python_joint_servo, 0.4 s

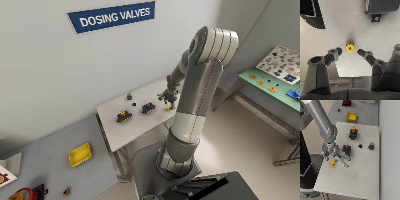R joints 42 28 16 123 -24 35 -27, 450 -207 66, 0 0 -100, 100 6 0, 46, tips 0 -36 176, 30 124 157, 0 33 178, -30 125 157. Torso joints 854. Camera 9 130 816, 58 -22 -79, -36 -93 0
arm.servo_j([0.736, 0.495, 0.283, 2.147, -0.427, 0.616, -0.466])
arm.gripper.move(0.046)
arm.move_thumb(0.000, -0.036, 0.176)
arm.move_index(0.030, 0.124, 0.157)
arm.move_middle(0.000, 0.033, 0.178)
arm.move_ring(-0.030, 0.125, 0.157)
torso.move(0.854)

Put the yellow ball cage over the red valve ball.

arm.servo_j([0.716, 0.542, 0.259, 2.148, -0.436, 0.558, -0.431])
arm.move_index(0.030, 0.124, 0.158)
